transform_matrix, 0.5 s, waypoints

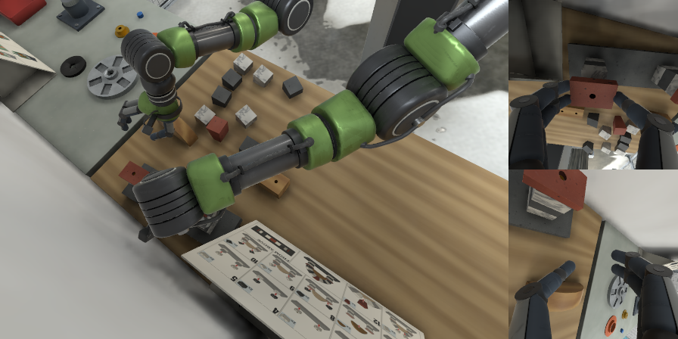R 590 -352 140, 50 -51 -70, 33 -63 70, 52, tips 0 -35 145, 12 34 147, -12 34 147. L 645 -101 151, -13 -2 -99, 18 -98 0, 58, tips 0 37 145, 12 -38 146, -12 -38 147. Base. Camera 649 176 739, -23 -36 -91, -66 74 -13
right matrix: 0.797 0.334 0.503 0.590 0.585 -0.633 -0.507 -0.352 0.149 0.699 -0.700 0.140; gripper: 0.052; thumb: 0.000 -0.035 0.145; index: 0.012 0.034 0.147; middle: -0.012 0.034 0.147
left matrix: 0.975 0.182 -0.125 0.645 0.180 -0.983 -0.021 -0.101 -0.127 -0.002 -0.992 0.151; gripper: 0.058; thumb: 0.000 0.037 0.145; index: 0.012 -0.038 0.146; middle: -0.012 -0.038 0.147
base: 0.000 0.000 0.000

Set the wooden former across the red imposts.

right matrix: 0.928 -0.297 0.224 0.555 -0.134 -0.829 -0.543 -0.364 0.347 0.473 -0.810 0.133; thumb: 0.000 -0.035 0.146
left matrix: 0.976 0.182 -0.119 0.647 0.180 -0.983 -0.024 -0.102 -0.122 0.002 -0.993 0.151; gripper: 0.043; thumb: 0.000 0.016 0.140; index: 0.012 -0.016 0.142; middle: -0.012 -0.019 0.143
